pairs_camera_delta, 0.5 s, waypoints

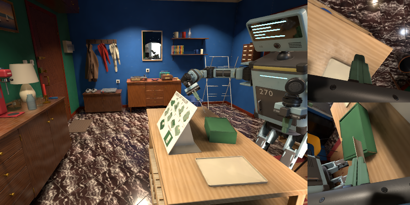R 341 -26 1281, 37 81 -46, -81 52 27, 0. L 615 128 785, 1 96 28, 37 25 -89, 0. Base. Camera 1351, -1 -96 -28

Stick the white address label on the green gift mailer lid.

R: position x=+54 y=+4 z=-49 rotation rx=+2.1 ry=-35.9 rz=+3.6 grip=+1 | L: position x=+0 y=+0 z=+0 grip=+1 | base forward=+0 left=+0 turn_left=+0.0
